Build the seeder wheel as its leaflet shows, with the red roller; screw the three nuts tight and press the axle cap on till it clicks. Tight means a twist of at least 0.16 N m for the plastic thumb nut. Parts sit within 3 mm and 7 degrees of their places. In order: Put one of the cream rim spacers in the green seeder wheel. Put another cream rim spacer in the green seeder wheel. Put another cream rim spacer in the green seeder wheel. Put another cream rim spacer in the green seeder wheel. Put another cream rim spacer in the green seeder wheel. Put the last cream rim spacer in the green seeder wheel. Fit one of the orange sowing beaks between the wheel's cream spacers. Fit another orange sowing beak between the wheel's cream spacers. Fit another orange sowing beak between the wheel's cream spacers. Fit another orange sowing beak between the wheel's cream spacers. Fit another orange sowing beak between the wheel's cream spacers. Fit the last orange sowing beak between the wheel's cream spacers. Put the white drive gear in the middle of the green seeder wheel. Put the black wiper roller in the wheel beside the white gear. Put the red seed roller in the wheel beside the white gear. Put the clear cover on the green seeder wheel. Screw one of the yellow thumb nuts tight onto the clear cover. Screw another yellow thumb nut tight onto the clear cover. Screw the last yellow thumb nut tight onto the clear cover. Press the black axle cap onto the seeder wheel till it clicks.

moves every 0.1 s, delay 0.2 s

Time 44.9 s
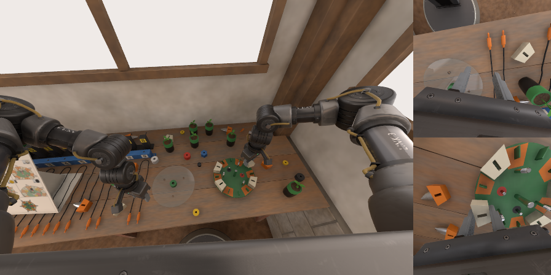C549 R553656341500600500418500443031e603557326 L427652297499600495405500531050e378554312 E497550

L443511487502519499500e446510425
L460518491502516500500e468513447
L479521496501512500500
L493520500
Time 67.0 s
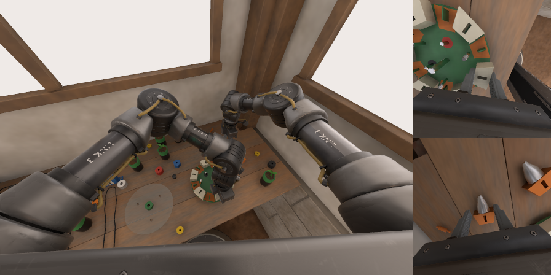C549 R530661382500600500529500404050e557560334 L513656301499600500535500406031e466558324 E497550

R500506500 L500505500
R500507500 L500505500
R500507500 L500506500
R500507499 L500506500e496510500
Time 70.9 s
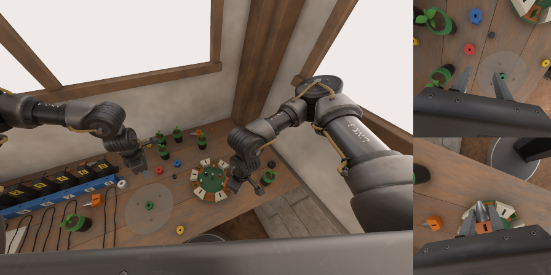C549 R529649307500600501441501419029e576555334 L435637322506600503543500410050e374542309 E497550

R500506500 L433500517501499499500e469499461
R500502500 L432500517501499499500e476499466
L432499517501498499500e479499469
L433500517501498499500e485502476
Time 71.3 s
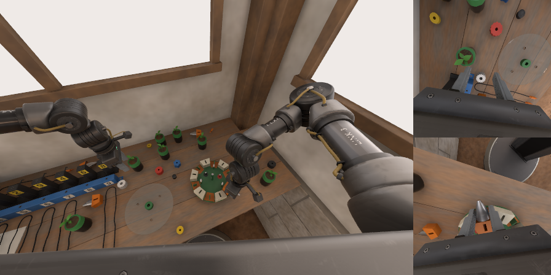C549 R529654304500600500437500422029e575560334 L405637330508600503545499411050e357543291 E497550

L433500518501498499500e490501483
L433500518e494501490
L433500517501498499500e497501496
L437499517503498500500e500502500
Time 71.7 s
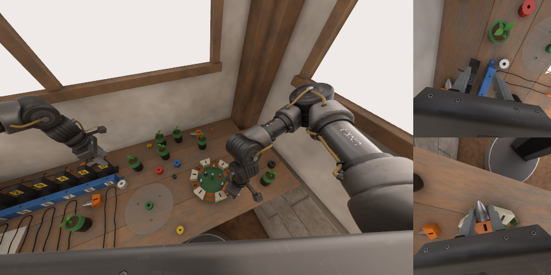C549 R529654304500600500437500422029e575559334 L378637337510599505547499412050e351543281 E497550

L448500515506499502500e498503497
L459501512509499504500e495503491
L467501511510499504500
L471503509510499504500
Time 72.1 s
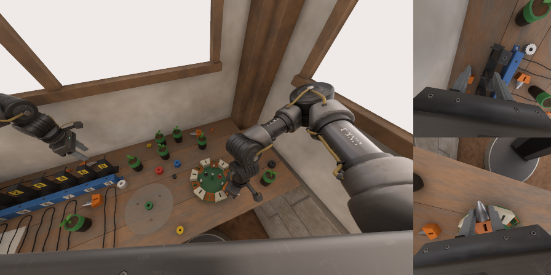C549 R529653304500600500437500422029e575559334 L354636343511599509548502413050e350544280 E497550

L477507508508500503500
L483508506506500502500
hold
L497501501
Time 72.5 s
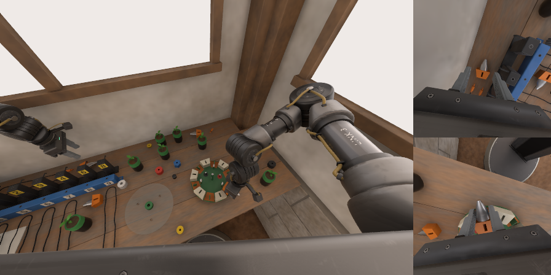C549 R529654304500600500437500422029e575560334 L343638347507598520549514414050e348546276 E497550

R501500500
hold
L501500500
hold
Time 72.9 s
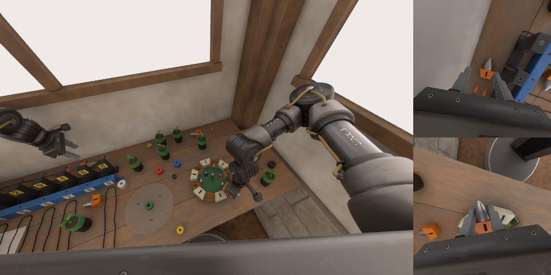C549 R529654304500600500437500422029e575559334 L339639348506597524549518414050e348547276 E497550

hold
hold
hold
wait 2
R500503499500501500500
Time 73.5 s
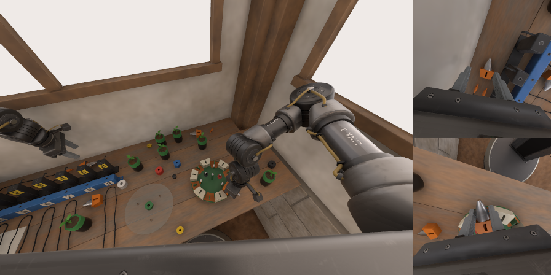C549 R529654304500600500437500422029e575560334 L339639348506597524549518415050e348547276 E497550

R500505499
R501506499
R501506500
R501506500
R500506500
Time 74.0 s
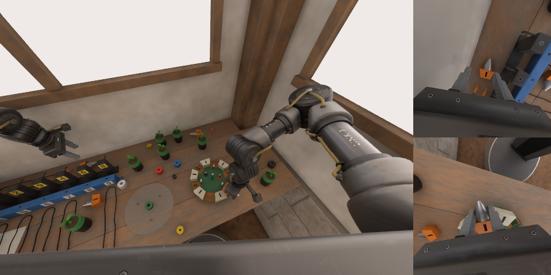C549 R529655304500600500437500423029e575561334 L340640348506597524549518415050e348547276 E497550

R500506500
R500506500
R500506500
R500505500
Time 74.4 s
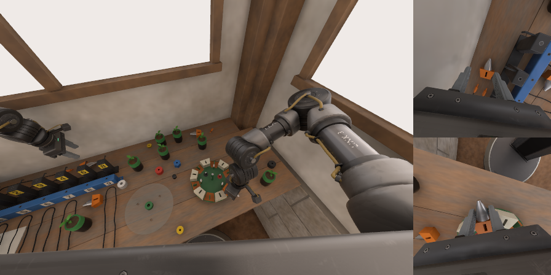C549 R529658304500600500437500423029e575563333 L340640348506597524549518415050e348547276 E497550

R500506500
R500506500
R500506500
R500504500
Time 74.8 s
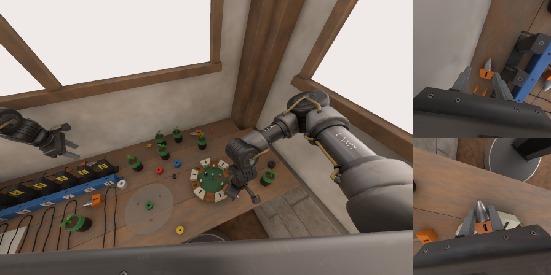C549 R529660304500600500437500423029e575566333 L339639348506597524549518415050e348547276 E497550

hold
R500501500
hold
hold
